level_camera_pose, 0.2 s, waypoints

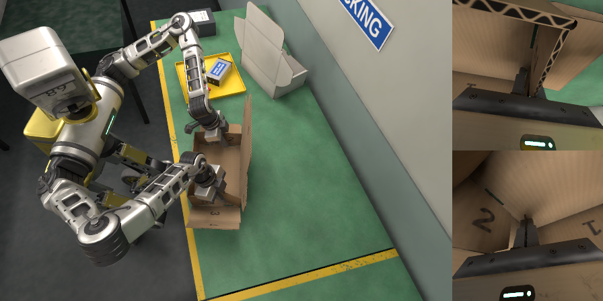R -5 855 317, 40 90 -16, 36 1 93, 2. L 2 860 538, 38 93 -4, 9 1 100, 12. Base. Camera 881, 0 86 50, 100 -1 0
R499714329540590484536501593002 L501715385538593496509501600012 B500500500

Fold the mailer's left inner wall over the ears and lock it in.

R499714329541590485536500593000 L501716385537593496509500600012
